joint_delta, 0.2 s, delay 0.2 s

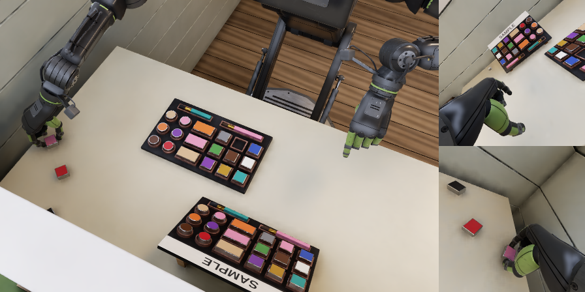R joints 74 38 -81 39 57 -51 45, 680 -456 18, 0 0 -100, 84 -54 0, 16, tips 15 25 124, 15 68 125, 6 44 74, -10 41 66, -21 39 60. L joints 72 79 -74 139 54 -73 64, 389 269 124, 0 0 -100, -100 0 0, 48, tips 15 -4 125, 15 -89 125, 6 -44 74, -10 -40 66, -22 -39 59. Torso joints 376. Base. Camera 1008 226 965, -47 -24 -85, -45 89 0

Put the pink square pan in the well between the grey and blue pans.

R506506501513498490503484t501508498i501492498m500500497r500500497l500500497 L500500500500500500500499t500500500i500500500m500500499r500500500l500500500 B500500500
